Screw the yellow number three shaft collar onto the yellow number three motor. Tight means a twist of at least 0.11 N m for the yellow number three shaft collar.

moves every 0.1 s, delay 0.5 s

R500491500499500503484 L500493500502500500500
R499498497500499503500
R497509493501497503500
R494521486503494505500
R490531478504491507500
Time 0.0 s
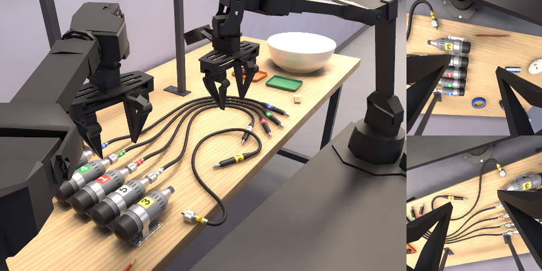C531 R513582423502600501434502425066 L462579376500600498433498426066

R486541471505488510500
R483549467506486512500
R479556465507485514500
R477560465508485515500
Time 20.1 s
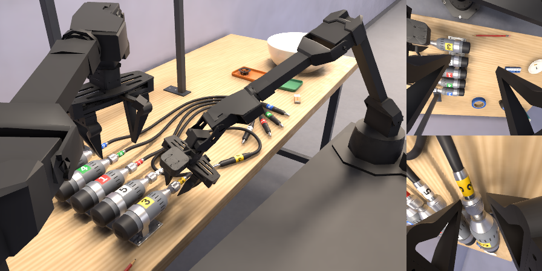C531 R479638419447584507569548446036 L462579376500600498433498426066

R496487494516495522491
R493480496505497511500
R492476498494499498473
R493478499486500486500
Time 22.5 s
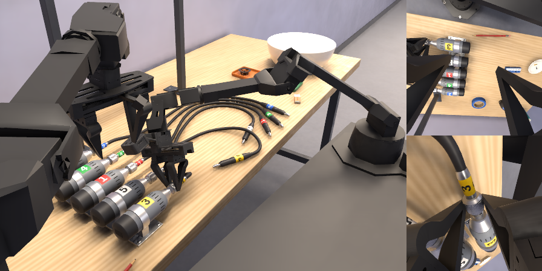C531 R480638418516589457573460445024 L462579376500600498433498426066

R494476495524496541500
R494479497521495535500
R495485498520495531500
R497491497521494528500
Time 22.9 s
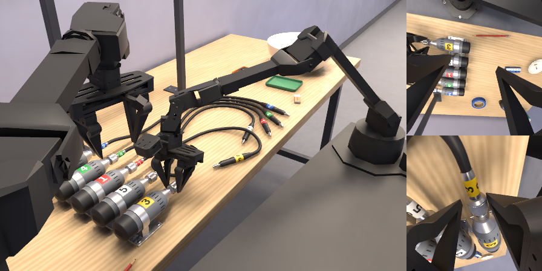C531 R479639419486597479580498440036 L462579376500600498433498426066

R497490496522494528500
R497490495524494529500
R497491494523495528500
R497490494520495526491
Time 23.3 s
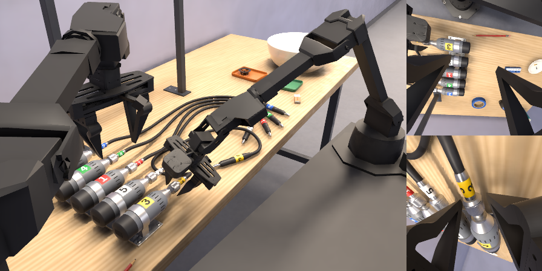C531 R479638419446584507569548446036 L462579376500600498433498426066

R494484494511496517500
R492477496500498505472
R491477498489499491500
R492478498482500482500
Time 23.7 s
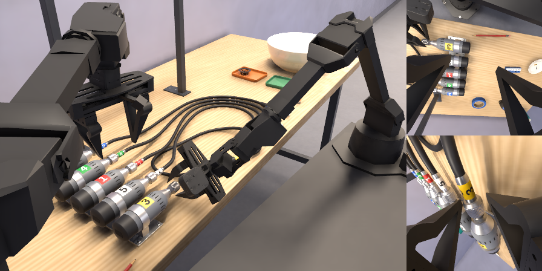C531 R478638420425562522551576459036 L462579376500600498433498426066

R492478499478500478500
R492477499476501478500
R492478499476502479500
R493482499476503478500
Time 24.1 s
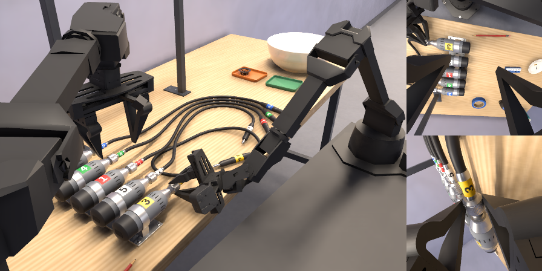C531 R478637419415545527538589473024 L462579376500600498433498426066

R494487500476504476500
R495491500474505472500
R495492500470505464500
R496491499465505457500
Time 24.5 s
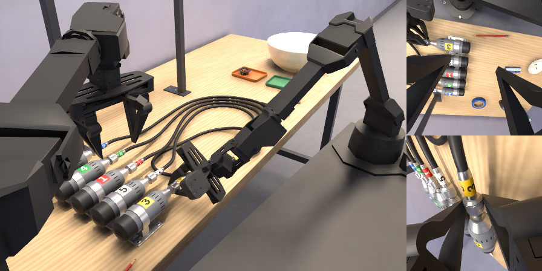C531 R478637419429568518559571463024 L462579376500600498433498426066

R496490499463505455500
R497489499464504459500
R496488500472503468500
R496488501480502479500
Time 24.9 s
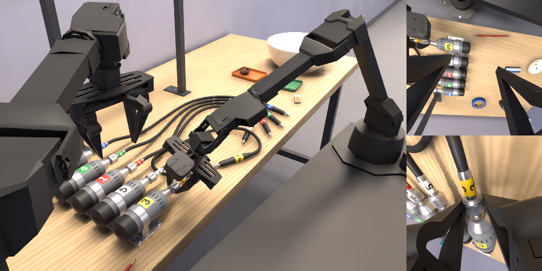C531 R479638419453588502576541450024 L462579376500600498433498426066

R495488501488501489500
R495488502
hold
hold
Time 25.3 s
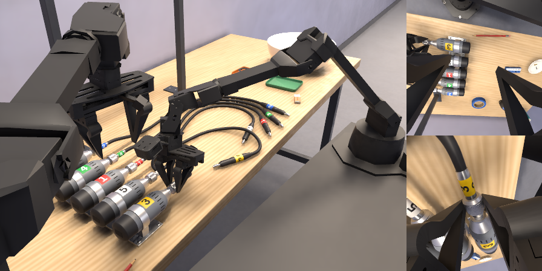C531 R480638418500595470579482442024 L462579376500600498433498426066

hold
R494483500502500508512
R494480499507499515500
R493479498514499526500
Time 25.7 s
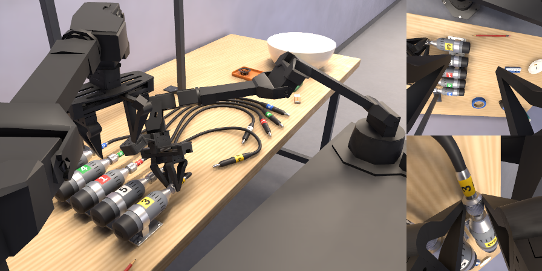C531 R480638418519587455572456446024 L462579376500600498433498426066

R493473495521498537500
R493474495528498547500
R493476496533498552500
R494477495531498550500
